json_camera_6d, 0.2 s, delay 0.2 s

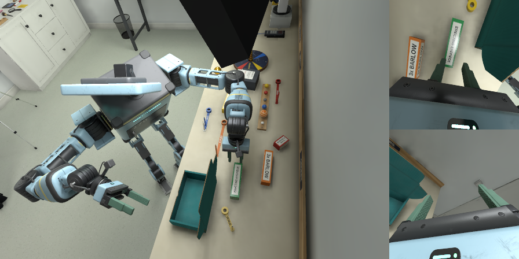R -175 235 687, 91 37 -19, -16 -11 -98, 110. L 186 137 1013, 10 74 67, -97 -8 24, 39. Base. Camera 1082, -14 -58 -80
{"right": {"position": [-0.175, 0.235, 0.687], "rotation": [0.383, -0.923, 0.044, -0.160, -0.114, -0.980], "gripper": 0.110}, "left": {"position": [0.186, 0.137, 1.013], "rotation": [-0.228, 0.672, -0.705, -0.968, -0.081, 0.236], "gripper": 0.039}, "base": [0.000, 0.000, 0.000]}

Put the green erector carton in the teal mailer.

{"right": {"position": [-0.175, 0.234, 0.687], "rotation": [0.383, -0.923, 0.045, -0.160, -0.114, -0.980], "gripper": 0.110}, "left": {"position": [0.189, 0.159, 1.022], "rotation": [-0.227, 0.673, -0.704, -0.969, -0.082, 0.234], "gripper": 0.070}, "base": [0.000, 0.000, 0.000]}
